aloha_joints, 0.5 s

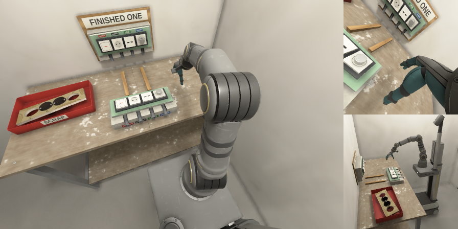R joints 17 9 1 104 18 32 -28, 524 -90 176, 0 0 -100, 100 0 0, 81, tips 13 -10 103, 20 89 104, 5 90 105. Torso joints 531. Base. Camera 7 134 642, 54 -19 -82, -34 -94 0
[0.290, 0.155, 0.012, 1.822, 0.308, 0.560, -0.488, 1.00, 0.013, -0.010, 0.103, 0.020, 0.089, 0.104, 0.005, 0.090, 0.105, 0.531, 0.000, 0.000, 0.000]

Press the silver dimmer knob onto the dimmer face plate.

done
